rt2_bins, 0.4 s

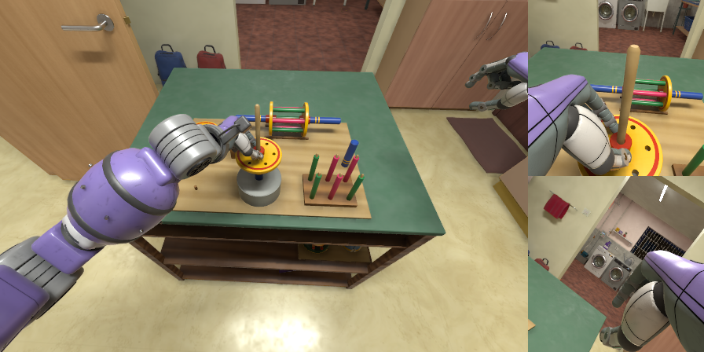R 597 -411 275, 55 15 -82, 79 21 57, 17, tips 15 24 124, 15 69 125, 6 44 74, -10 40 66. L 514 40 173, 20 -56 -80, -95 -33 -1, 12, tips 15 -27 124, 15 -64 126, 7 -45 63, -10 -43 56. Base. Head 3 53. Camera 159 4 548, 60 3 -80, 5 -100 0

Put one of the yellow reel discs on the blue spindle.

0 128 128 128 128 128 128 208 128 128 128 128 128 128 128 128 128 128 128 128 128 128 114 128 128 128 255 128 128 128 128 128 128 128 128 128 128 128 128 128 128 128 128 128
